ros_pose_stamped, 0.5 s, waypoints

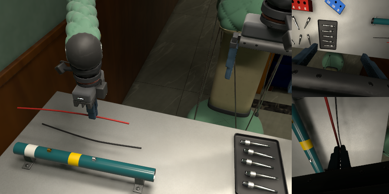R 918 -374 971, 0 -3 -100, -98 -17 1, 4. L 894 24 1192, 0 0 -100, 0 -100 0, 110. Camera 1381 -28 1515, -70 -28 -65, -37 93 1
right_pose: {position: {x: 0.9185, y: -0.3745, z: 0.9710}, orientation: {x: 0.766, y: -0.643, z: 0.008, w: 0.011}}
right_gripper: {position: 0.0038}
left_pose: {position: {x: 0.8936, y: 0.0235, z: 1.1920}, orientation: {x: -1.000, y: 0.000, z: 0.001, w: 0.002}}
left_gripper: {position: 0.1100}

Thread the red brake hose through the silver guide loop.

right_pose: {position: {x: 1.0194, y: -0.4313, z: 0.9693}, orientation: {x: 0.762, y: -0.646, z: 0.025, w: 0.021}}
right_gripper: {position: 0.0000}
left_pose: {position: {x: 0.8934, y: 0.0238, z: 1.1920}, orientation: {x: -1.000, y: 0.000, z: 0.000, w: 0.001}}
